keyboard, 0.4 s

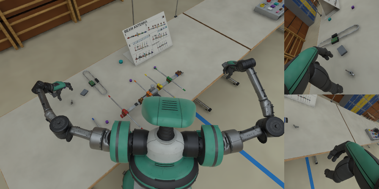R 519 918 816, 0 100 0, 4 1 100, 28, tips 15 25 124, 24 68 125, 6 69 125, -10 40 66, -21 39 59. L -543 1061 782, 3 100 5, -53 6 -84, 86, tips 15 4 124, 24 -97 125, 6 -97 125, -10 -40 66, -21 -39 59. Base. Camera 1157, -1 81 59, 100 2 0

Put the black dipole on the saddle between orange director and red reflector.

L> x1 B 2 1 -1.2
